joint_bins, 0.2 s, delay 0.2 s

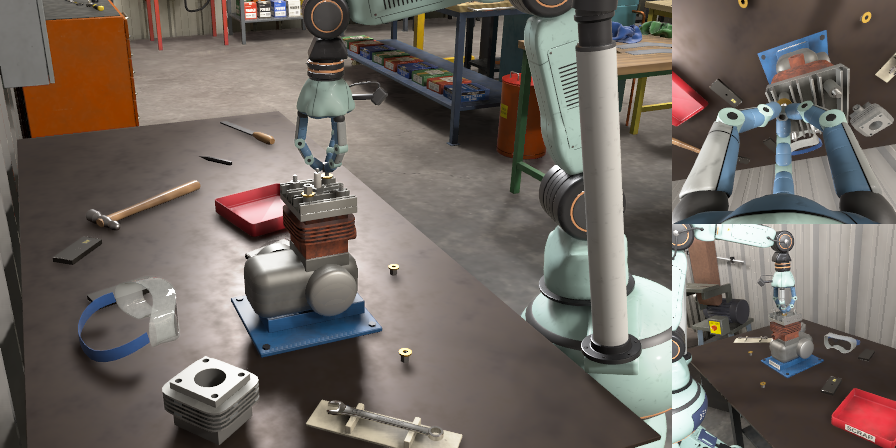R joints -24 0 94 -4 77 -60, 378 160 271, 0 0 -100, 8 100 0, 7, tips 0 -12 145, 8 5 144, -11 5 145. Torso joints 207. Base. Camera -63 1305 711, 32 -85 -41, -94 -35 0

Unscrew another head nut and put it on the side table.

128 128 128 128 128 41 12 128 128 128 128 128 128 128 128 128 128 128 128 128
